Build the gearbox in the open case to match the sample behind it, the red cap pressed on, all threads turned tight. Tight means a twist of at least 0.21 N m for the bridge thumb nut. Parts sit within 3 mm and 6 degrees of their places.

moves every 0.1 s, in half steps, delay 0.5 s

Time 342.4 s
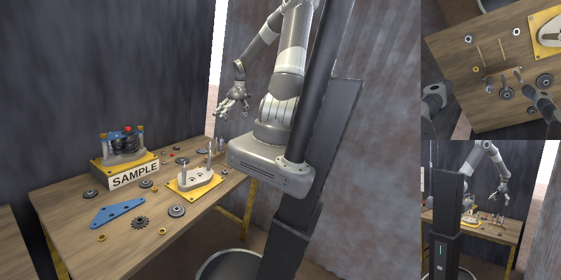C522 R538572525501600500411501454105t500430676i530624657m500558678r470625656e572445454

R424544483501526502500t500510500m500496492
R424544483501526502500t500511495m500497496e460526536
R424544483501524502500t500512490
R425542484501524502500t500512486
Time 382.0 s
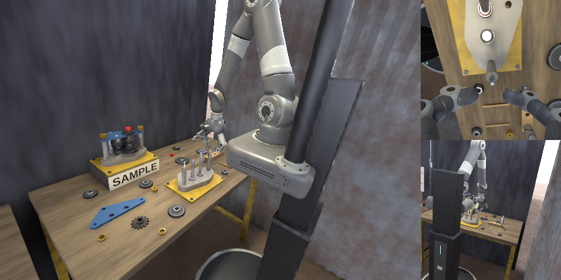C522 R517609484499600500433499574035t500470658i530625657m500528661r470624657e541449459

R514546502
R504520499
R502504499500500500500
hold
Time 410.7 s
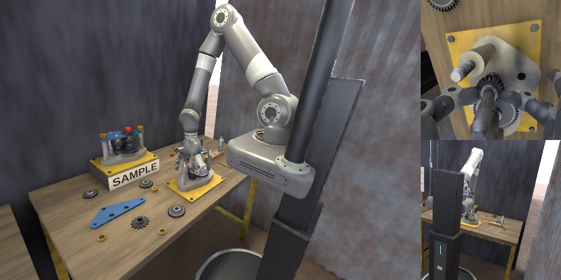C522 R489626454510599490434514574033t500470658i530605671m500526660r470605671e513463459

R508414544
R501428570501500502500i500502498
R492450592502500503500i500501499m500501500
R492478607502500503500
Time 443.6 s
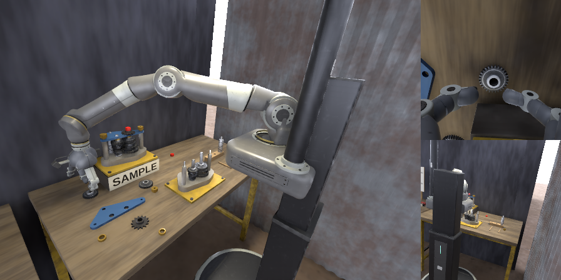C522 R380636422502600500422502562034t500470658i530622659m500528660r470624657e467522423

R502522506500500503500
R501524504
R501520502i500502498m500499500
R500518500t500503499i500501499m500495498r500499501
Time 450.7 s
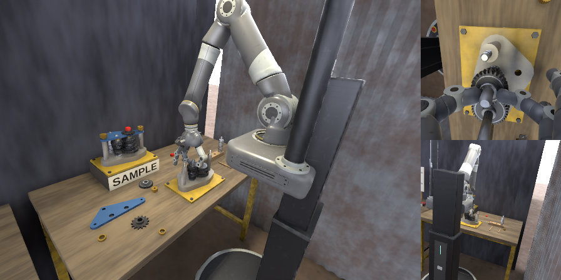C522 R489617455511599491422514561020t500474658i530594677m500518660r470595676e517456451

Rt500495500m500505500
Ri500515492m500508500r500514493
Rt500498500i500520488r500520489
R500494500i500521487
R499486498500498500500i500516489r500515489
R490474490500490500500t500501500i500512491r500512491
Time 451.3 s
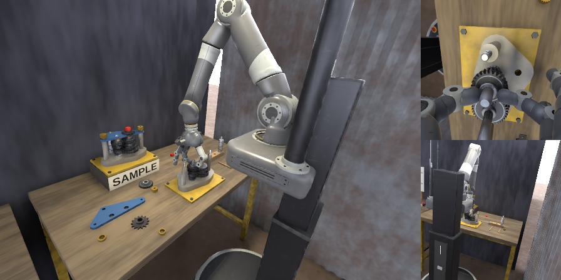C522 R489616455511599491422514561025t500472658i530594677m500520660r470595676e517456451

R477466483500478500500r500510493
R449470483501458502500i500504496
R425484487501440504500t500499500m500501500r500502498
R407506493502426506500t500499500e461528512
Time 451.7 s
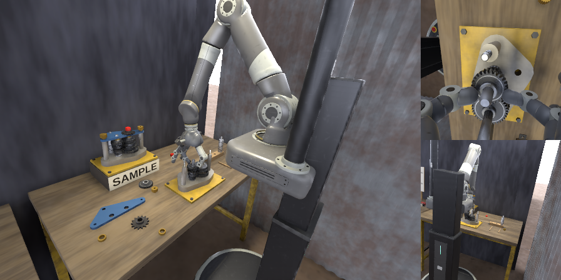C522 R489615455511599491422514561035t500469658i530614665m500527660r470613666e518455450

R398528495500420507500r500502498e446544521
R395544495500422510500r500503497e437554520
R399554489500426510500e437560520
R403558489499430511500r500505496
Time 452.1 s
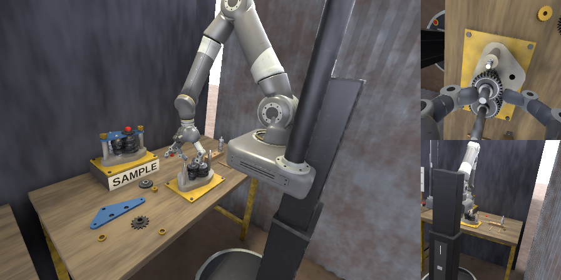C522 R481609452511599495409512540034t500470658i530623658m500527660r470624658e518454446

R406562489497434510500
R414564490499440508500r500504496
R426562492498446507500r500501499
R450554493498464504500
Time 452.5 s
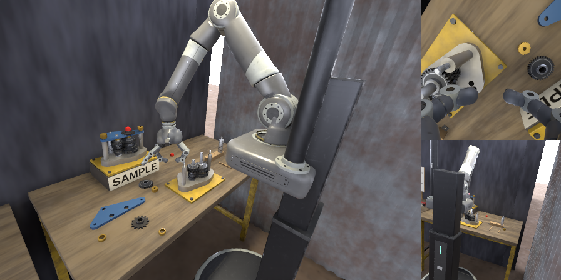C522 R458616451507600500402507481036t500469658i530624657m500528660r470621660e504465452

R476542498500484503500
R492522499500494503500
hold
R501500502501500502500
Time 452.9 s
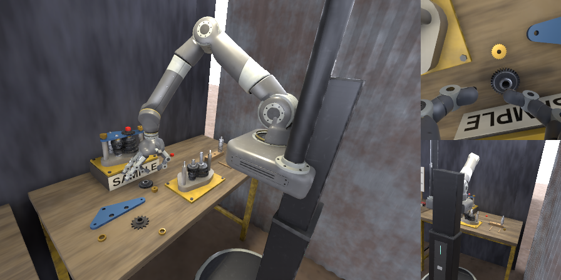C522 R438630448502600500423502437036t500469658i530624657m500528660r470625656e492482457

hold
R500500500
R500502500
R501510502498498501500
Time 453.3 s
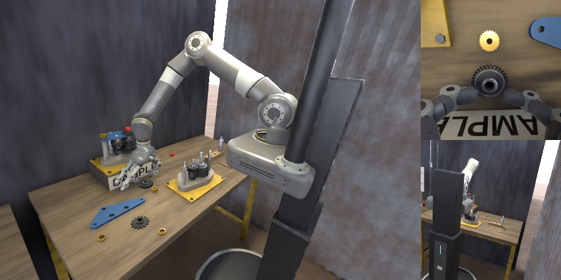C522 R433637447501600500432500427036t500469658i530624657m500528660r470625657e489488458

R501520502498494501500
R501522502
R500520500501498502500
R500518500t500504499i500498502m500494498r500497502
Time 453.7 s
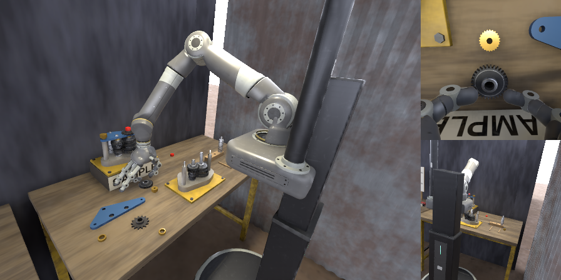C522 R433637448500600500432500427036t500469658i530624657m500528660r470625657e489488457

R500514500t500502500i500501500m500498500r500499500
Rt500505498i500497502m500492497r500497502
Rt500501501i500501499m500501501r500502499
Rt500502501m500497501r500502499
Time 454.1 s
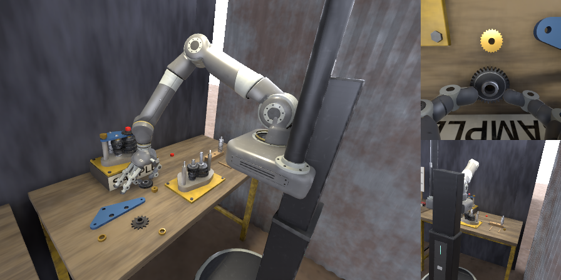C522 R433642448500600500434500425036t500469658i530624657m500528660r470625657e488491458

Rt500503501m500497502
Rt500504500
Rt500499500m500495500
Rt500503498i500499501m500495497
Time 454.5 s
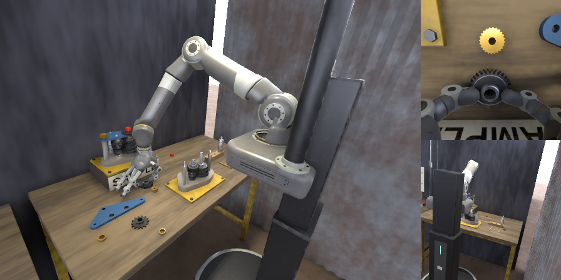C522 R433644448499600500434500425028t500472657i530623658m500523659r470623658e487492458

Rt500509495i500495505m500485491r500497502
Rt500516492i500493506m500476485r500494505
Rt500517491i500493506m500475484r500491507
R500500500t500517492i500492506m500474485r500493505
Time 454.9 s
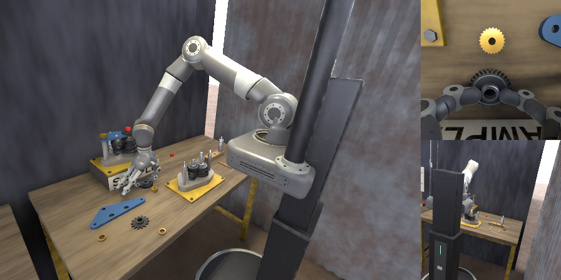C522 R433644448499600500434500425025t500473658i530624657m500521661r470624658e487492458

Ri500492506r500495504
Ri500492506r500498501
Rt500517491i500492505
Ri500492505r500501499
R500500500i500493504
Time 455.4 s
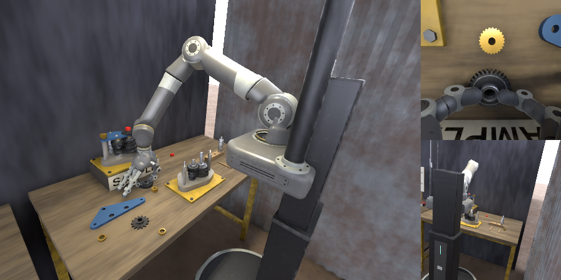C522 R433644448499600500434500425021t500475657i530618663m500519659r470613667e487492458

R500494500i500493504r500503498
R503484500500502500500
R514464505500508500500i500495503
R527444509500516500500
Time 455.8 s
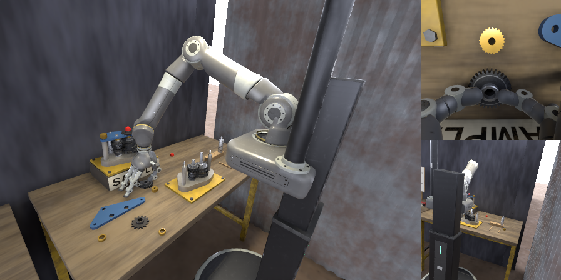C522 R433644448499600500434500425021t500476657i530608670m500519659r470605672e487492458

R552430515500530500500
R575420523499542498500
R588418526499548498500
R592422528499550498500
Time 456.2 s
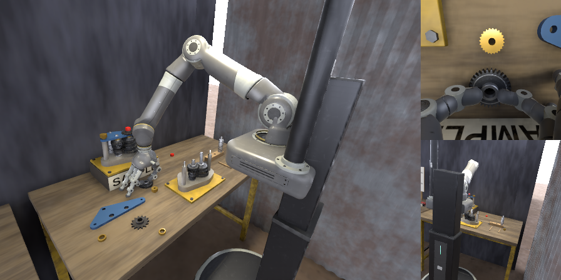C522 R434642448499600500433499426020t500476658i530601674m500519660r470604673e489489458

R592426528499552498500
R592428528499552498500
R595430528500552497500
R599432527499554496500
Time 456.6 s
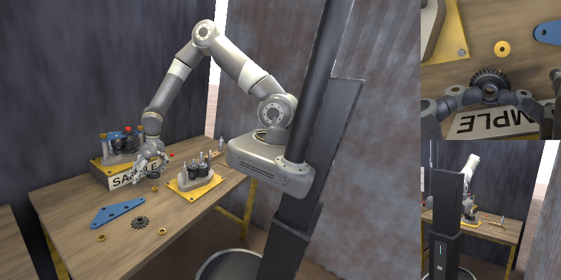C522 R447626452499600500416499446020t500476658i530599675m500519660r470604673e502470456

R599436527498554497500
R599444527499554498500
R591458523499548498500
R576474517499538498500
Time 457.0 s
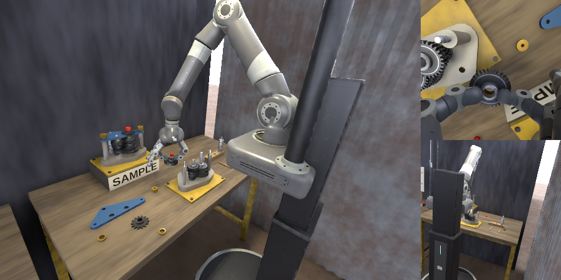C522 R467609458498600500402498482020t500476658i530599675m500519660r470604673e522453451

R550498512498526497500
R524516509499514498500
R508514504
R503504500500500497500
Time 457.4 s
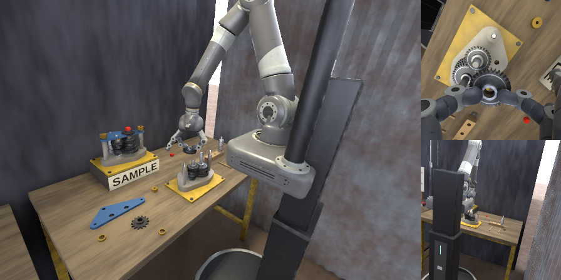C522 R489596464498600500403498524020t500476658i530599675m500519660r470604673e541443442

hold
hold
R498502501499500496500
R498506501496500491500
